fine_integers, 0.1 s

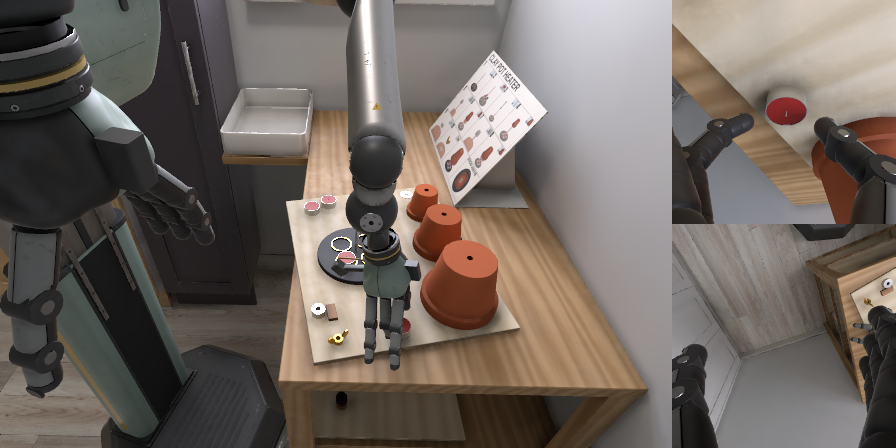R 375 -280 409, 0 0 -100, 0 100 0, 126, tips 0 -75 145, 23 74 147, 0 74 147, -23 74 147. L 567 35 50, 29 -2 -96, 9 100 0, 50, tips 0 35 145, 23 -98 133, 0 -33 146, -23 -102 129. Base. Camera 587 -430 642, -22 73 -64, 95 30 1
37536,-28040,40912,-5,-31387,-3,12610,0,-7534,14507,2303,7367,14672,0,7366,14673,-2303,7365,14673,56661,3454,5019,1276,28422,-125,4953,0,3462,14476,2303,-9815,13306,0,-3261,14609,-2303,-10243,12908,0,0,0

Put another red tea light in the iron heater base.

37506,-28045,40922,-6,-31386,4,12610,0,-7528,14510,2303,7360,14675,0,7360,14675,-2303,7360,14675,56686,3534,4534,1269,28410,-121,5026,0,3494,14478,2303,-10273,12857,0,-3291,14614,-2303,-10249,12901,3,15,2
